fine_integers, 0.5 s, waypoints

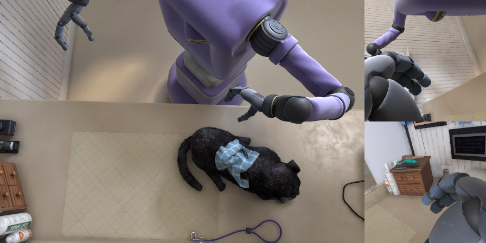R 569 -152 330, 29 73 -61, 93 -37 0, 70, tips 17 -3 105, 26 83 106, 7 83 106. L 350 358 317, 61 -19 -77, 25 97 -4, 57, tips 17 -4 106, 26 -76 106, 7 -76 106. Camera 640 425 1199, -15 -17 -97, -73 68 0
56880,-15207,33029,-20319,-13696,-9907,7043,1702,-278,10528,2632,8325,10647,718,8325,10647,35000,35796,31698,2950,24315,-1618,5695,1668,-394,10561,2632,-7648,10643,718,-7648,10643

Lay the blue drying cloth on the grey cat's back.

56936,-15175,32997,-20324,-13696,-9898,7052,1716,-318,10529,2632,8369,10644,718,8257,10643,33685,35016,32591,2954,24082,-1571,5729,1680,-382,10580,2632,-7737,10591,718,-7638,10591
